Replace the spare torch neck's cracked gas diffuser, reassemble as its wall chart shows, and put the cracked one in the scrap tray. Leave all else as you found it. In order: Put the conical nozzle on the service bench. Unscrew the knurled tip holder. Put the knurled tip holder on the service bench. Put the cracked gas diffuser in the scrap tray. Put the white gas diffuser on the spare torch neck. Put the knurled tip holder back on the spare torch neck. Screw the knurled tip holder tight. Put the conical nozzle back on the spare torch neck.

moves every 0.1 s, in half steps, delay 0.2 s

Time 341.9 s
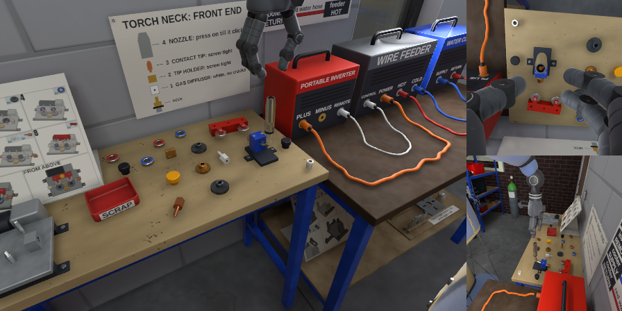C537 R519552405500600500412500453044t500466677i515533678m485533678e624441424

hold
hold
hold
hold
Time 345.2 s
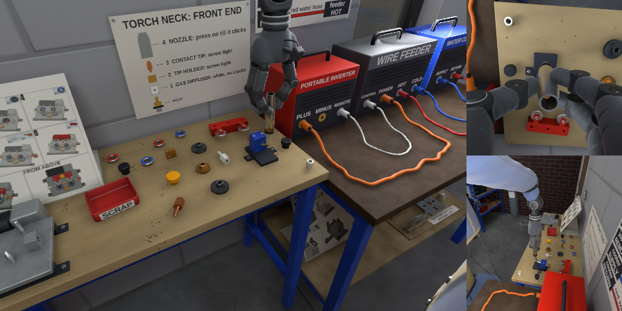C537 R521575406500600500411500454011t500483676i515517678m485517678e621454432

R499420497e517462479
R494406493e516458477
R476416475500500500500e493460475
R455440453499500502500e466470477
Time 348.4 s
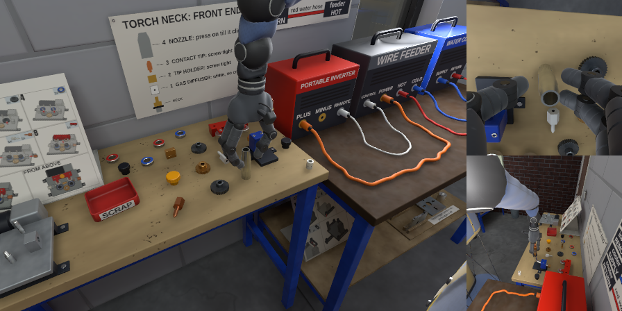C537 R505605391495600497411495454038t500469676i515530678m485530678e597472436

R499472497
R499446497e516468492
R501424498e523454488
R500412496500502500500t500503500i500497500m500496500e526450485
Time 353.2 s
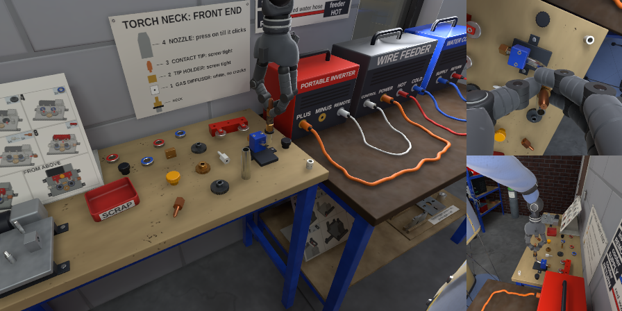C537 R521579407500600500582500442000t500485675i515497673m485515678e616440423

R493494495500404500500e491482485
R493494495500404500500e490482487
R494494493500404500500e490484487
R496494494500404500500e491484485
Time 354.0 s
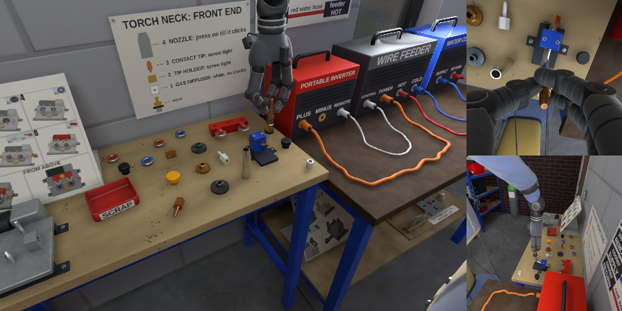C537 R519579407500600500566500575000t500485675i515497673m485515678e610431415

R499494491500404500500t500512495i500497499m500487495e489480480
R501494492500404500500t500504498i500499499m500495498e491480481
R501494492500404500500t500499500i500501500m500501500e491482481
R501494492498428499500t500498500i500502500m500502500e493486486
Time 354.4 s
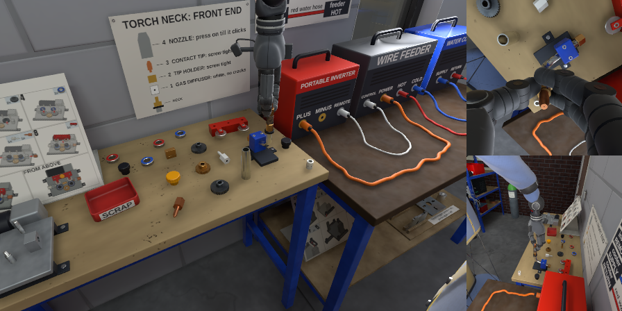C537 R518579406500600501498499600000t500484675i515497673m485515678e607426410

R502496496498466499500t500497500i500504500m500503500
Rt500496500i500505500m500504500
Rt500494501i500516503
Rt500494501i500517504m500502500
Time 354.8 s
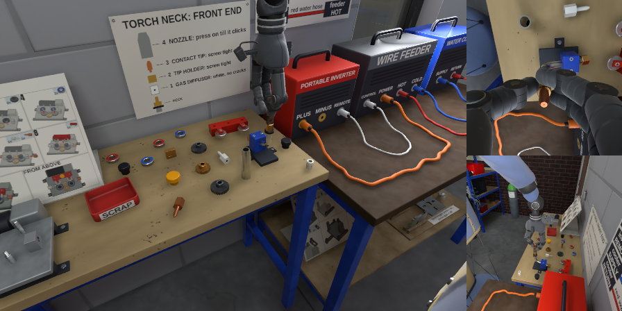C537 R519579405500600500465500594006t500481675i515501673m485518678e607424408

R499498497502522501500t500498501i500515504e516532533
R498498499502560501500t500501501e537574572
R500498504500588500500i500505501
R500498504500596500500
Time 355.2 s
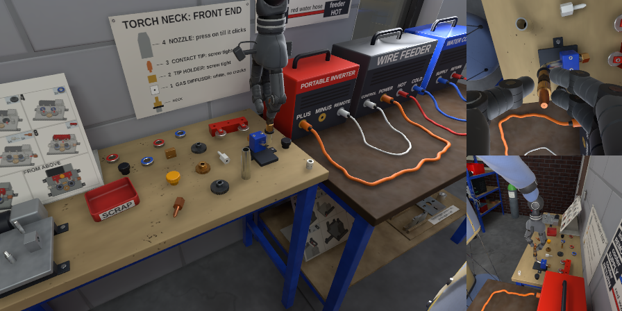C537 R518579405500600500486500599020t500477676i515518677m485520678e611431415

R498496499501596498500
R501498498501596498500
R502498501502596501500e513526521
R506500502502596501500
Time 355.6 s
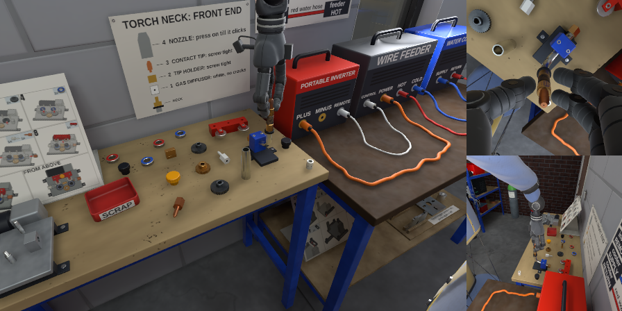C537 R518579406500600500556500583020t500478677i515520678m485520678e613439421

R506498500500596500500e510522517
R506498500500596500500
R505496498500596500500
R506498496501596498500e509522515
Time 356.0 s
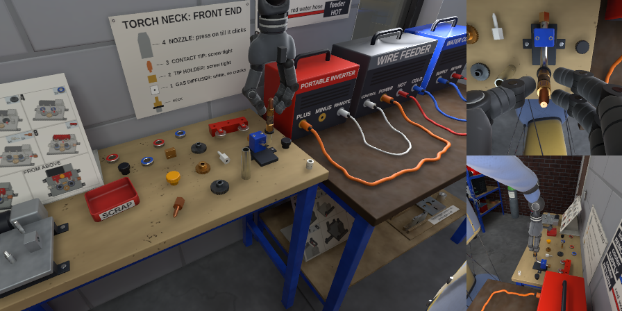C537 R520579407500600500597500523020t500478677i515520678m485520678e617443425

R504498495501596498500
R505498493503594499500e508518512
R505498493502594501500e510518513
R505496493500592500500e508518512
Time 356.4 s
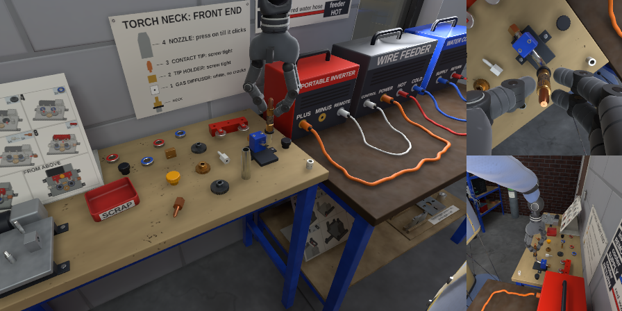C537 R521579407500600500588500453020t500478677i515520678m485520678e618447428

R503498493500592500500e506520511
R501498492500592500500e503524512
R501498492500592500500e504520510
R501498492500592500500e502518510
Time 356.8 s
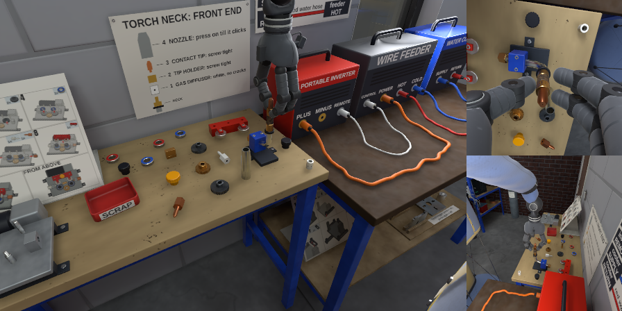C537 R522579406500600500536500407020t500478677i515520678m485520678e620451430

R499498491500592500500e500520511
R497496492501594498500e500518511
R497498492501592498500
R495498491500588500500e497504501
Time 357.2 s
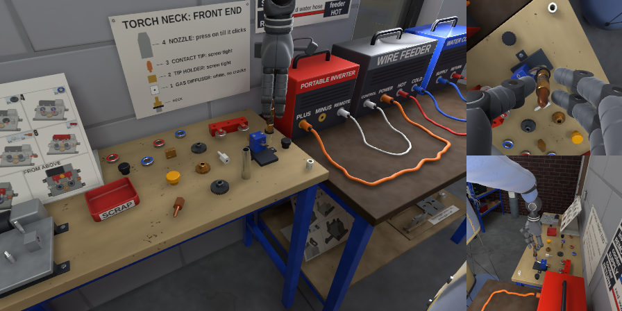C537 R522579405500600500466500406020t500478677i515520678m485520678e620454432

R496498494500586500500e496498498
R496496494502588501500
R493498495502590501500e498518510
R494498498500592500500t500506500i500496500m500495500e496518509
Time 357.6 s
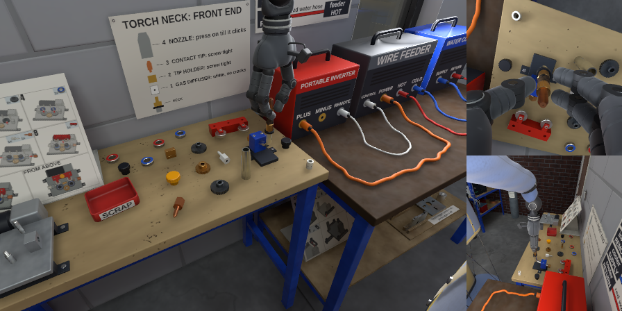C537 R521579404500600500415500448020t500478677i515520678m485520678e619455432

R493498497500594500500
R493498497500596500500t500506500i500496500m500495500e498522510
R494498498500596500500t500500499i500496500m500495500e500516506
R492498499502596501500t500500499i500496500m500499500
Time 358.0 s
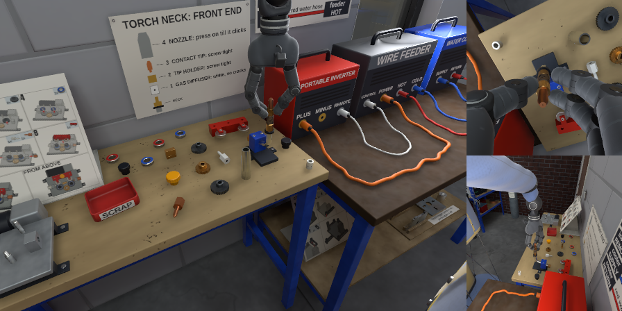C537 R520579404500600500401500517013t500482677i515517678m485516678e618458434

R494498500502574501500i500496500
R498498499500534500500i500496500m500501499
R499496497500508500500i500496500
Ri500496500
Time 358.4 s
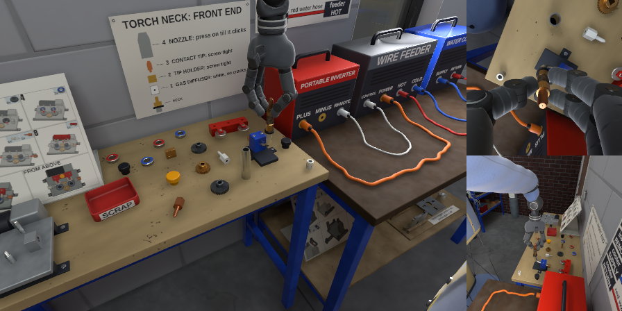C537 R519579405500600500423500564011t500481677i515513678m485516678e618461435

Ri500496500
Rt500504498i500499499m500498499
Rt500510496i500495497m500493497
Rt500515494i500492496m500489496
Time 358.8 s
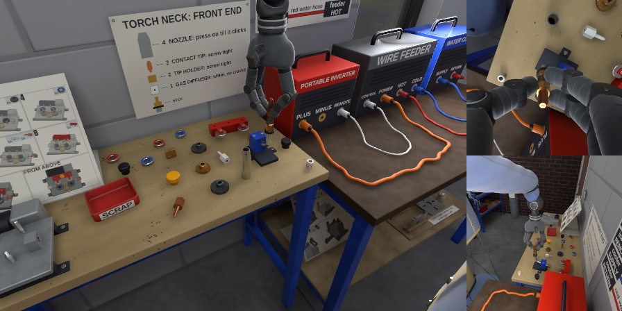C537 R519579405500600500423500564009t500481676i515508678m485516678e618461435

R499496497t500511496i500494498m500492498
Rt500512495i500496498m500491497
Rt500513495i500497499m500489496
Rt500514494i500497498m500488495
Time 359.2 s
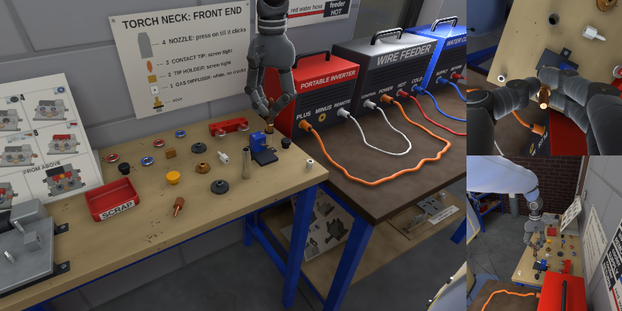C537 R519579404500600500423500564002t500484676i515502674m485515677e618461435

R499496497500494500500
R502496496500460500500t500515494i500497499m500486495e504488495
R502496496500422500500
R504496495500404500500
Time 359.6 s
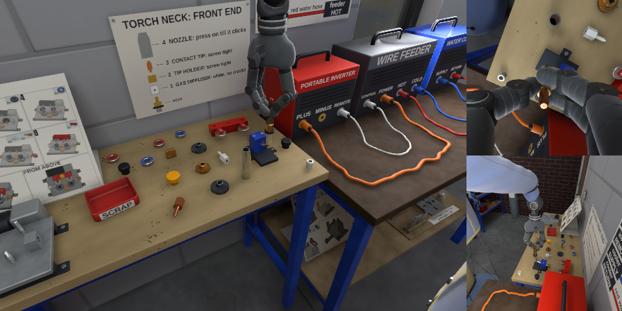C537 R519579404500600500416500554000t500485676i515500673m485515677e618460435

R506496496500402500500t500515493m500487495e507488494
R505496498500402500500
R503496497500404500500e505486493
R503496499500406500500
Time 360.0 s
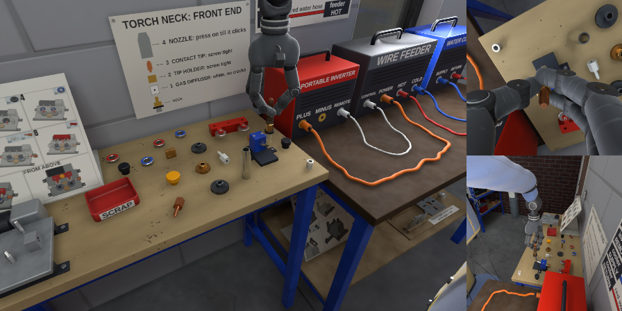C537 R521579404500600500401500484000t500485676i515499673m485515678e619457433

R503496499500406500500e505486493
R502496501500406500500
R502496501500406500500e503488493
R500496500500406500500
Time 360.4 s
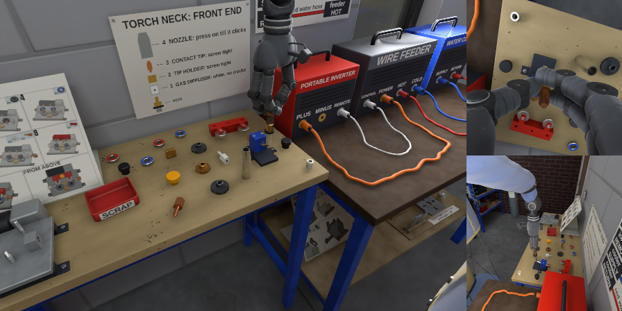C537 R522579405500600500435500424000t500485676i515499673m485515678e620453431

R500496500500404500500e499486491
R499496502501406498500
R497496501500406500500
R497496501500406500500e499486491
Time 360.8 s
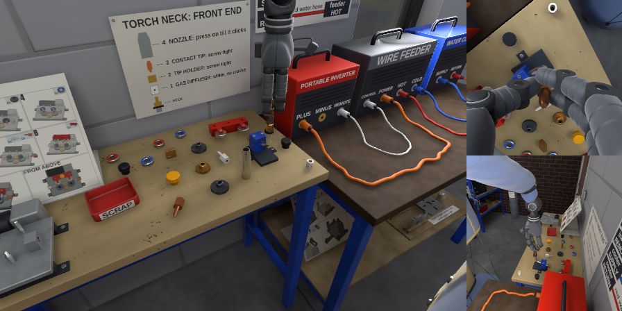C537 R522579406500600500500500400000t500485676i515499673m485515678e620450429

R498496499500404500500
R496494498500404500500e496484490
R494496498500406500500
R494496498500406500500e491486490
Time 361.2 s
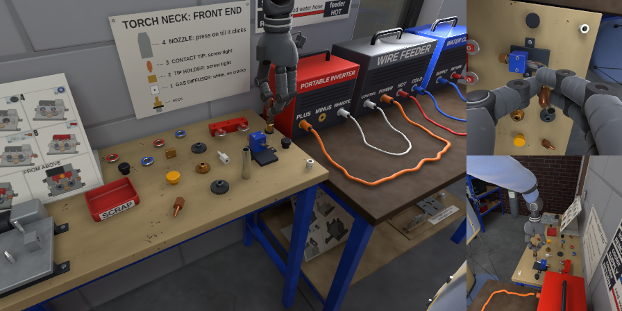C537 R522579407500600500566500425000t500485676i515499673m485515678e619446427

R494494498500406500500
R495494496500404500500e492484488
R493496495500402500500
R494496493500402500500e490482487
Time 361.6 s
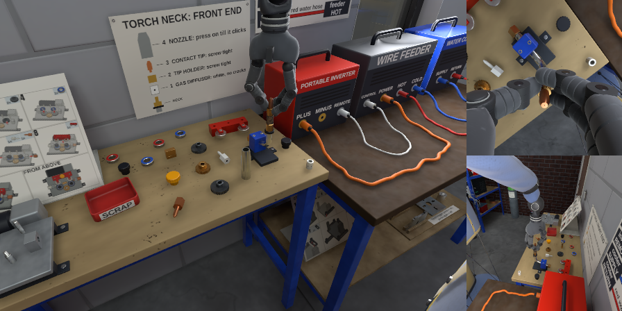C537 R520579408500600500599500486000t500485676i515499673m485515678e617442424

R494494493500402500500e491480485
R496494494500402500500e490484487
R497496492500400500500
R497496492500402500500e491482485
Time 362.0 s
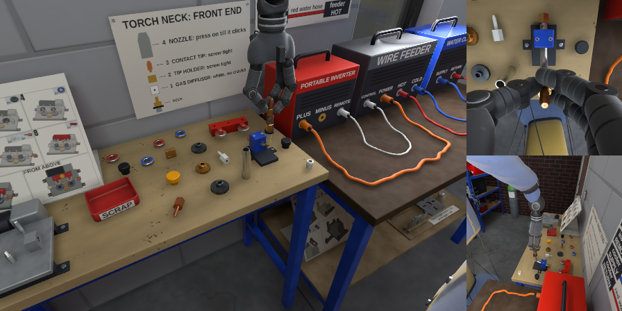C537 R519579407500600500583500556000t500485676i515499673m485515678e614438421

R497494492498404499500t500514494i500498499m500484494
R497494492498402499500m500485494e491482485
R499496493500402500500t500506498i500499500m500493498
R499494491500404500500t500499500i500501500m500501500e493480482
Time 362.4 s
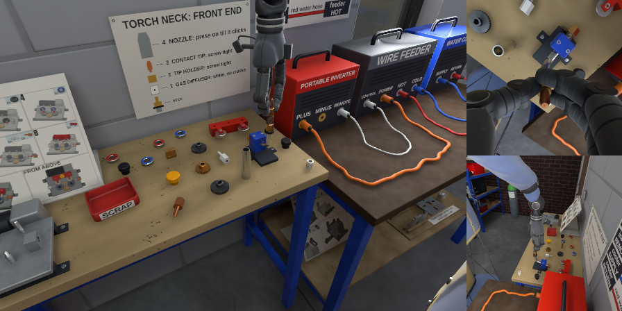C537 R518579406500600500523500597000t500485676i515499673m485515678e611433417

R499494493500416500500t500499500i500502500m500502500e494482484
R500496496500452500500t500498499i500503500m500503499
Rt500497499i500505500m500504499
Rt500495500i500513502m500505500
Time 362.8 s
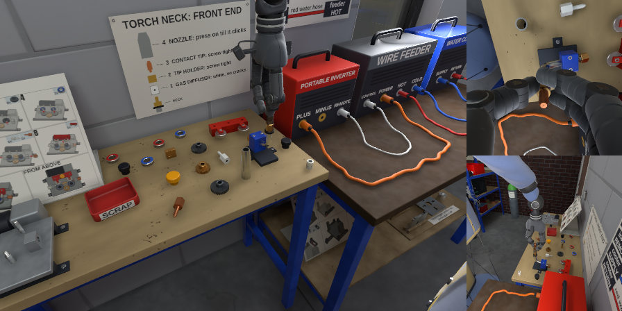C537 R518578405500600501466499594004t500483676i515500673m485517678e609429413

R499498497500500500500t500494500i500515503m500503500
Rt500496501i500514504m500501501
Rt500500501i500509503
R500498496500512500500i500505502e509520519
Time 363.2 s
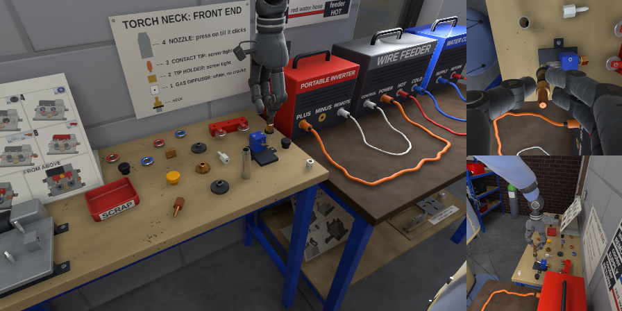C537 R518578405500600500465500594019t500477676i515515676m485521678e609429413

R500498500500550500500i500503501m500499500e520544539
R500498504500582500500
R502498505500594500500
R502498501500596500500
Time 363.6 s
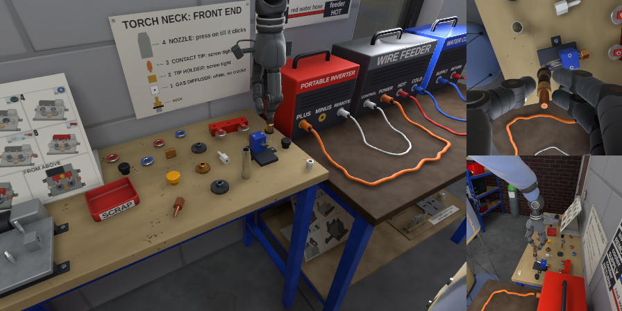C537 R518578406500600500499500600019t500478677i515520678m485521678e612436419

R502498501502598501500e509524519
R502498501503596499500
R504498502501596498500
R504498500500596500500e513524516
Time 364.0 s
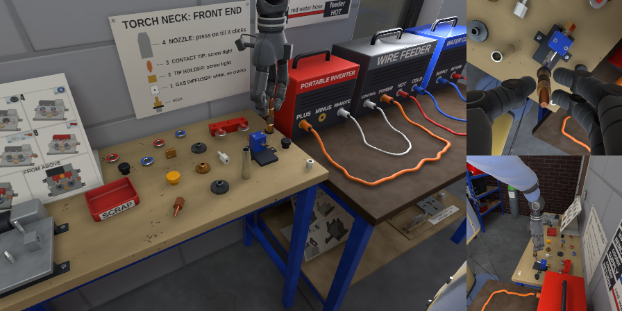C537 R519578407500600500566500575019t500478677i515520678m485521678e614440423

R506498500502596501500
R505498498502596501500e511520515
R506498496500596500500
R506498496500596500500e511522515
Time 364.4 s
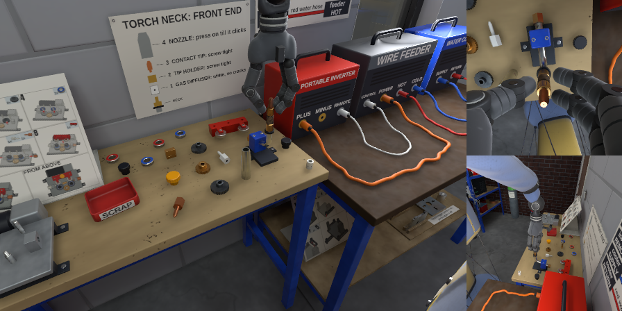C537 R520578408500600500599500510019t500478677i515520678m485521678e617445426

R505500493500594500500
R505498493500594500500e506520511
R505498493501592498500e504518510
R503498493501592498500e503520512
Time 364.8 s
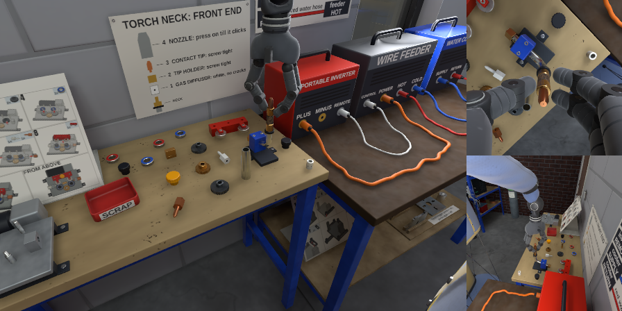C537 R521579407500600500581500442019t500478677i515520678m485521678e620449429

R501498492500592500500e506520511
R501498492500592500500e506520511
R501496492500592500500e502520510
R499498491503590499500e500518511
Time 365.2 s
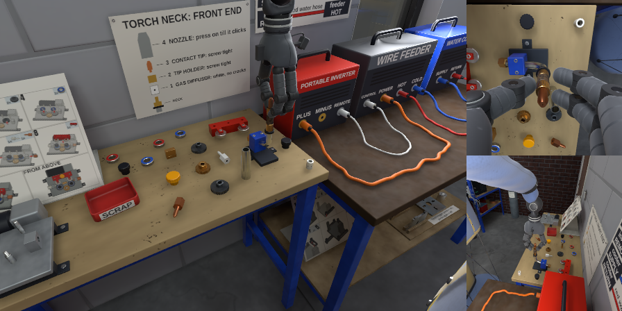C537 R522579406500600500524500403019t500478677i515520678m485521678e620452431

R498498490501588498500e498518510
R495498491500586500500e497502501
R496498494500588500500e498498499
R497496492500592500500
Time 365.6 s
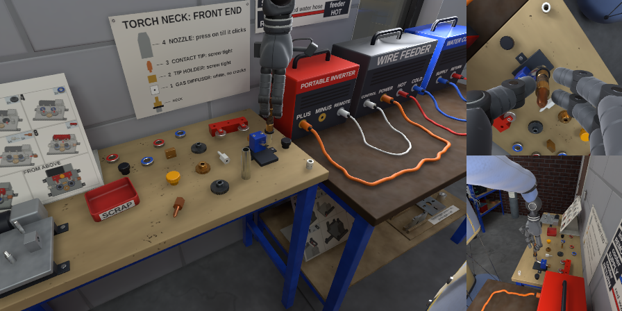C537 R522579405500600500458500409019t500478677i515520678m485521678e620454432

R496498494500592500500e500520511
R495498496502592501500
R493498495502592501500t500505500i500496500m500495500e497518507
R493498495500594500500t500506500i500495500m500494500e497518507
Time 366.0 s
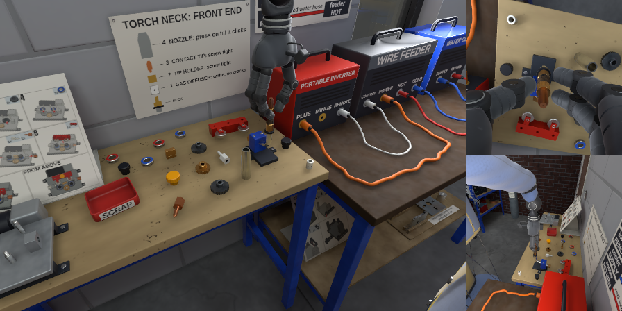C537 R521578404500600500409500458019t500478677i515520678m485521678e619456433

R493496497500596500500t500506500e497516507
R492496499500596500500t500501500i500495500m500494500e498520510
R494498500500596500500i500495500m500499499e498522510
R496500500500584500500i500495500
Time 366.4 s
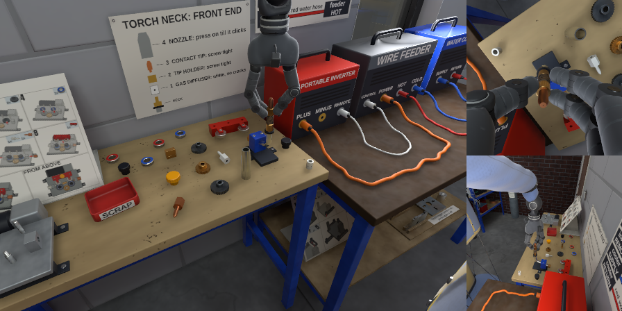C537 R519578404500600500404500529011t500482678i515515678m485516679e618459434

R496498498502548501500t500501499i500495500
Ri500495500
Rt500507498i500497499m500496499
Rt500514495i500494497m500491497
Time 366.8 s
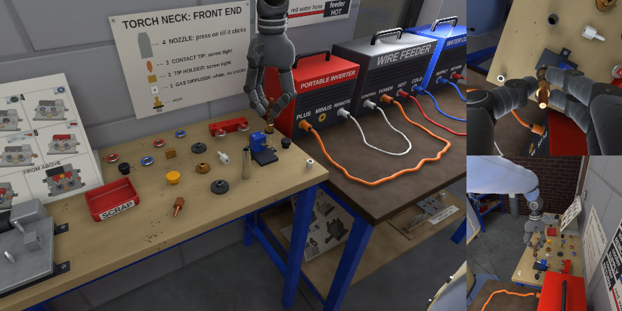C537 R519579405500600500423500564009t500481677i515509678m485516678e618462436

R500498496500488500500t500519492i500490495m500486495
R502498496500450500500t500518492e503494497
R504496495500416500500i500494497m500485494
R504496495500404500500e505486493
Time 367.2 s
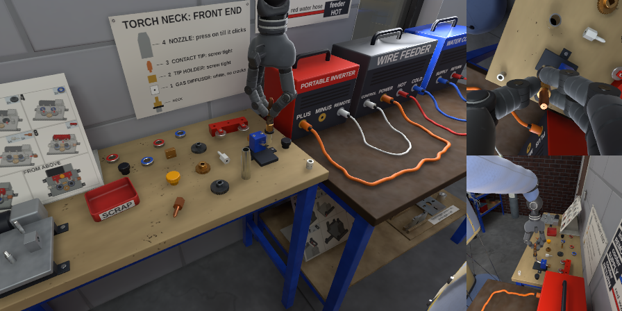C537 R519579404500600500414500551001t500485676i515500674m485516678e618461435

R503496497500402500500m500484494
R503496497500402500500e505486493
R503496499500404500500
R503496499500406500500e503488493
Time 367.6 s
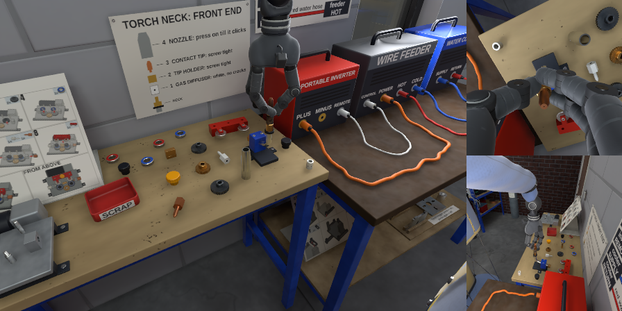C537 R521579404500600500402500481000t500485676i515499673m485516678e619457434

R502496501500404500500
R502496501500404500500e503488493
R502496501500406500500
R500496500501406498500e499486493
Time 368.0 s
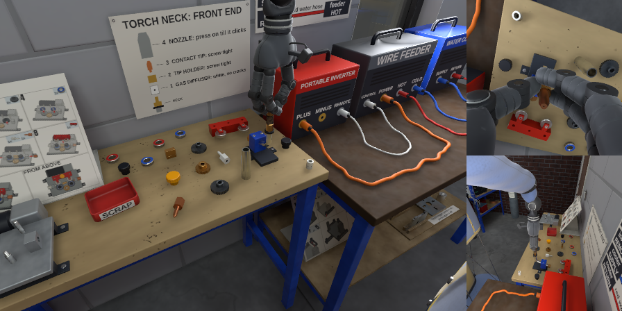C537 R522579405500600500438500422000t500485676i515499673m485516678e620454432

R500496500500404500500
R498496499500404500500e500486494
R497496501500406500500
R496496500500406500500e496486490
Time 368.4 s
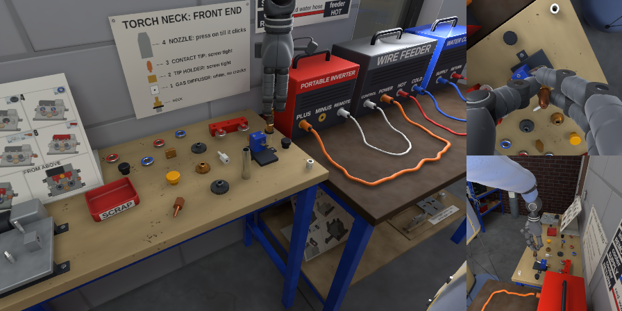C537 R522579406500600500504500400000t500485676i515499673m485515678e620451430

R496496498500406500500
R496496498500406500500e495486491
R494496498500406500500
R495496496500404500500e493484491
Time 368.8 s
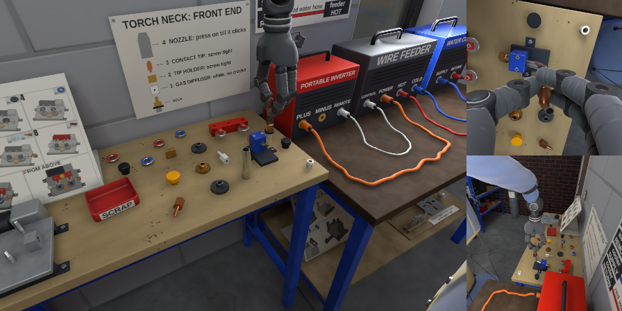C537 R522579407500600500568500426000t500485676i515499673m485516678e619447428

R495496496500404500500
R495496496500402500500e494484489
R493496495500402500500
R494496493500402500500e492484488
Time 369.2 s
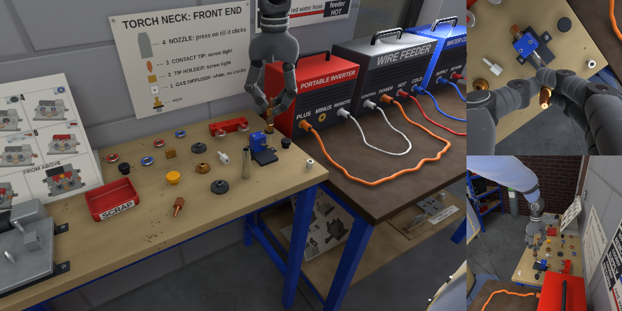C537 R520579408500600500599500490000t500485676i515499673m485516678e617443425

R496496494500402500500e492482488
R497496492500402500500
R497496492500402500500e492484488
R497496492498402499500
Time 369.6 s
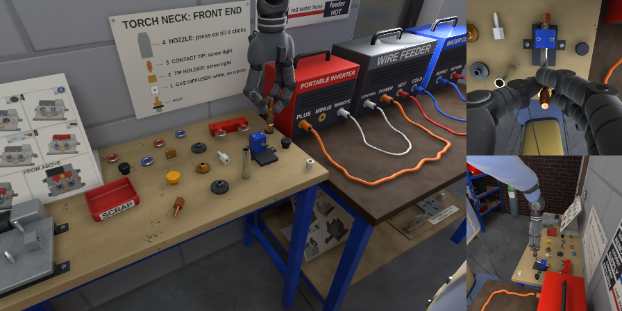C537 R519579407500600501581499559000t500485676i515499673m485516678e614439422

R498496490498400499500e491482485
R499494493500402500500t500513494m500485494e492480484
R499494491499404502500t500506498i500499500m500494498
R499496491498404499500t500499500i500501500m500501500e493482486
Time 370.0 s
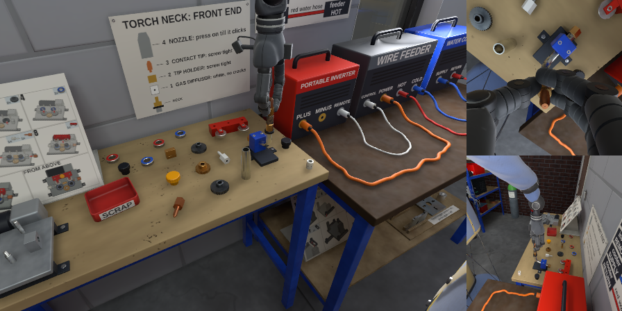C537 R518578406500600501519499598000t500485676i515499673m485516678e611434418

R500496494500420500500t500498500i500502500m500502500e490482483
R500496496500460500500t500497500i500504500m500503500
R499496497500490500500t500497499i500505500m500504499
Rt500495500i500514503m500505500
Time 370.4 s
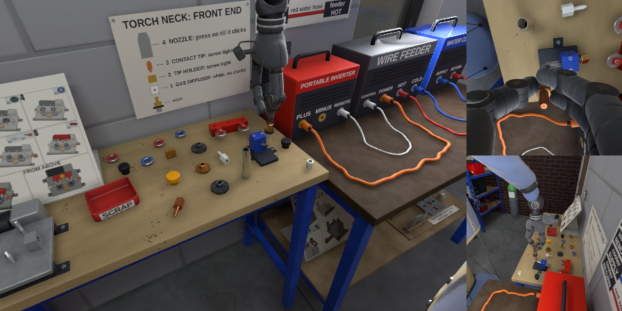C537 R518578405500600500466500594005t500482677i515501673m485518679e610431415

Ri500515504m500502500
R500498496500504500500t500498500i500513503
R501498498500536500500i500508502m500499500
R502498501500576500500i500505501
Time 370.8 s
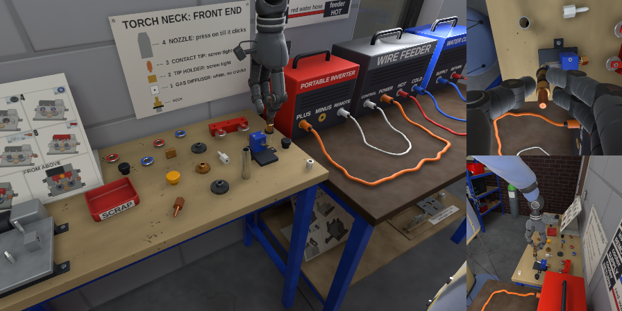C537 R518578405500600500466500594018t500478677i515515677m485522678e610431415

R502498501500594500500i500503501m500499500e510524522
R502498501500596500500
R503498499500596500500e509522519
R503498499503596499500
